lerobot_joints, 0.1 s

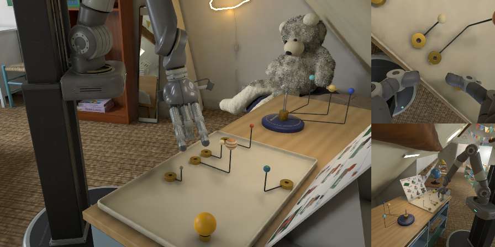R joints 25 19 -24 134 22 18 13, 360 -325 803, 16 -18 -97, -1 -98 18, 42, tips 0 -34 157, 30 125 157, 0 31 160, -30 124 157. Torso joints 657. Base. Camera 238 -1188 1207, 12 92 -38, 99 -13 0
{"j1.pos": 25.2, "j2.pos": 19.1, "j3.pos": -23.7, "j4.pos": 134.1, "j5.pos": 22.3, "j6.pos": 18.4, "j7.pos": 12.9, "grip.pos": 27, "thumb_x.pos": 0.0, "thumb_y.pos": -34.0, "thumb_z.pos": 157.4, "index_x.pos": 30.3, "index_y.pos": 124.8, "index_z.pos": 156.8, "middle_x.pos": 0.0, "middle_y.pos": 31.1, "middle_z.pos": 159.7, "ring_x.pos": -30.3, "ring_y.pos": 124.5, "ring_z.pos": 157.1, "t1.pos": 656.7, "forward.pos": 0.0, "left.pos": 0.0, "turn_left.pos": 0.0}

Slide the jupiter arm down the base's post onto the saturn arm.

{"j1.pos": 25.6, "j2.pos": 27.9, "j3.pos": -24.2, "j4.pos": 125.2, "j5.pos": 18.6, "j6.pos": 29.0, "j7.pos": 12.2, "grip.pos": 27, "thumb_x.pos": 0.0, "thumb_y.pos": -34.6, "thumb_z.pos": 157.4, "index_x.pos": 30.3, "index_y.pos": 125.1, "index_z.pos": 157.0, "middle_x.pos": 0.0, "middle_y.pos": 31.2, "middle_z.pos": 159.6, "ring_x.pos": -30.3, "ring_y.pos": 124.2, "ring_z.pos": 157.8, "t1.pos": 656.7, "forward.pos": 0.0, "left.pos": 0.0, "turn_left.pos": 0.0}
